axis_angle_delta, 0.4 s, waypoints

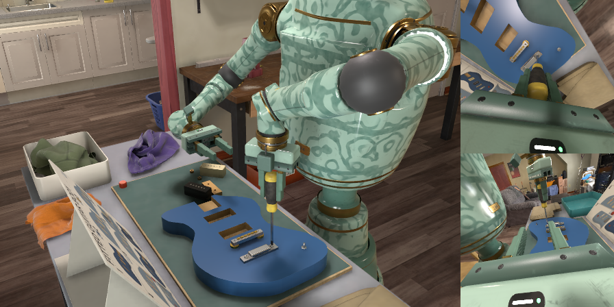R 309 -146 206, -9 99 -7, 100 9 0, 44. L 318 105 210, 0 0 -100, -52 85 0, 28. Base. Camera 818 800 733, -44 -78 -44, -86 51 -3

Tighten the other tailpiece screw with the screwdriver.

right position: 0.0 0.0 0.0; rotation: 0.08 -0.98 -0.20 0.2
left position: -0.2 -0.1 0.1; rotation: -0.01 0.00 -1.00 48.5; gripper: 1.8
base: 0.0 0.0 0.0
